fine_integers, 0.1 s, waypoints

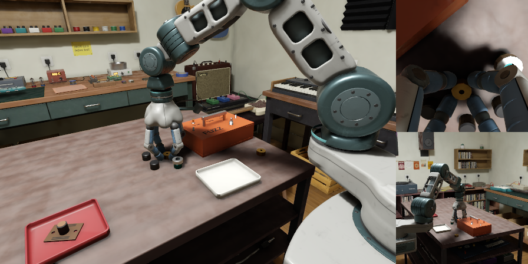R 576 162 898, 0 0 -100, -18 98 0, 27, tips 0 -23 158, 23 0 158, 0 23 158, -23 0 158. Base. Camera 29 404 1222, 77 -50 -41, -55 -83 -3
57573,16207,89810,2800,-31289,-40,2682,0,-2300,15757,2328,0,15783,0,2282,15775,-2265,0,15779,0,0,0

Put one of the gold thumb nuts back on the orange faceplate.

57566,16192,89711,2800,-31280,-33,724,0,-1800,15757,1728,0,15783,0,1682,15775,-1665,0,15779,0,0,0
